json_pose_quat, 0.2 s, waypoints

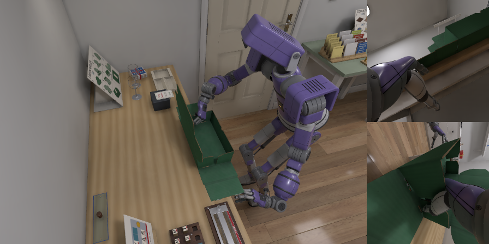R 499 -149 831, 69 -12 -71, 0 98 -17, 0, tips 16 41 124, 22 54 125, 5 51 125, -12 48 119. L 403 321 719, 94 -25 -24, -24 6 -97, 89, tips 15 6 125, 21 -97 127, 4 -99 125, -13 -100 122. Base. Camera 781 787 1820, -17 -68 -71, -97 26 -2
{"right": {"position": [0.499, -0.149, 0.831], "rotation": [0.371, -0.033, 0.925, -0.080], "gripper": 0.000, "thumb": [0.016, 0.041, 0.124], "index": [0.022, 0.054, 0.125], "middle": [0.005, 0.051, 0.125], "ring": [-0.012, 0.048, 0.119]}, "left": {"position": [0.403, 0.321, 0.719], "rotation": [0.373, -0.482, 0.623, -0.490], "gripper": 0.089, "thumb": [0.015, 0.006, 0.125], "index": [0.021, -0.097, 0.127], "middle": [0.004, -0.099, 0.125], "ring": [-0.013, -0.100, 0.122]}, "base": [0.000, 0.000, 0.000]}

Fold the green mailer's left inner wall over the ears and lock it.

{"right": {"position": [0.499, -0.149, 0.827], "rotation": [0.369, -0.033, 0.925, -0.080], "thumb": [0.016, 0.072, 0.108], "index": [0.019, 0.035, 0.116], "middle": [0.005, 0.044, 0.121], "ring": [-0.011, 0.043, 0.117]}, "left": {"rotation": [0.373, -0.481, 0.623, -0.491], "thumb": [0.015, 0.006, 0.124], "index": [0.021, -0.102, 0.125]}}
